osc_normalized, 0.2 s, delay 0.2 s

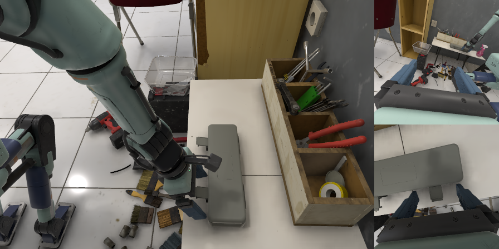R -58 -625 380, -1 -38 -93, -100 2 1, 94. L 362 98 546, 1 -98 -20, -100 -3 9, 94. Camera -335 -639 933, 66 7 -74, 4 -100 -6

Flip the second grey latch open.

[0.009, 0.131, 0.035, -0.150, 0.001, 0.003, -1.00, 0.000, 0.000, 0.000, 0.000, 0.000, 0.000, -1.00]
